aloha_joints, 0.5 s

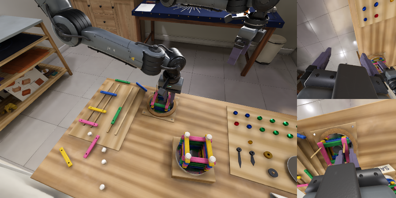R joints 21 -5 -30 59 -32 -78 -56, 464 -4 65, 0 0 -100, 89 46 0, 20. L joints 29 1 1 71 3 -100 -5, 594 270 220, 0 0 -100, 0 -100 0, 94. Torso joints 633. Base. Camera 705 -351 556, -48 44 -76, 70 71 -3
[0.511, 0.023, 0.021, 1.236, 0.057, -1.748, -0.086, 1.00, 0.370, -0.088, -0.530, 1.025, -0.558, -1.354, -0.970, 0.21, 0.633, 0.000, 0.000, 0.000]

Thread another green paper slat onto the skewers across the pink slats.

[0.507, 0.023, 0.021, 1.241, 0.058, -1.750, -0.086, 1.00, 0.237, -0.132, -0.398, 1.330, -0.639, -1.612, -0.894, 0.21, 0.633, 0.000, 0.000, 0.000]
